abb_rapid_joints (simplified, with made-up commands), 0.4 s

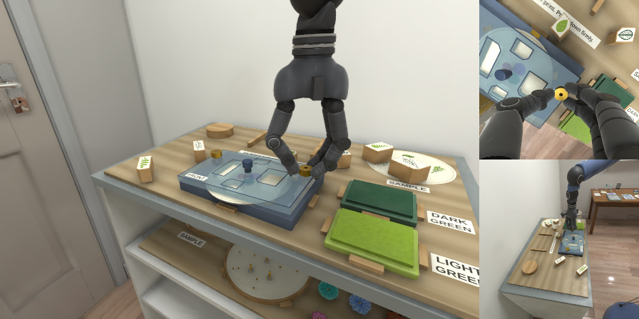R joints 125 55 -134 111 -71 13 -166, 690 -437 80, -1 0 -100, 59 -81 0, 15, tips 0 -19 176, 15 19 178, -15 18 178. Torso joints 611. Camera 321 -587 276, 70 57 -43, 61 -79 -5
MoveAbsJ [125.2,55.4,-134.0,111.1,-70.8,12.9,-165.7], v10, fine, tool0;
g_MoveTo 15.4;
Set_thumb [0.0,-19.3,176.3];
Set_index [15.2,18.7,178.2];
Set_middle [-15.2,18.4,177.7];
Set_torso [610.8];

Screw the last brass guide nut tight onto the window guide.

g_MoveTo 0.4;
Set_thumb [0.0,8.3,162.2];
Set_index [15.2,-5.7,166.6];
Set_middle [-15.2,-4.8,167.9];
